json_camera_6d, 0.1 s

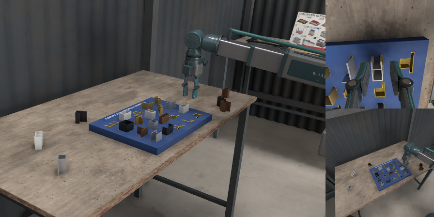R 114 -63 1629, -6 93 36, 82 25 -51, 31. Base. Camera 1465, 6 -93 -36
{"arm": {"position": [0.114, -0.063, 1.629], "rotation": [0.566, -0.265, 0.781, 0.822, 0.251, -0.510], "gripper": 0.031}, "base": [0.000, 0.000, 0.000]}

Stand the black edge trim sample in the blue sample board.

{"arm": {"position": [0.174, -0.082, 1.680], "rotation": [0.615, -0.249, 0.748, 0.786, 0.267, -0.557], "gripper": 0.034}, "base": [0.000, 0.000, 0.000]}
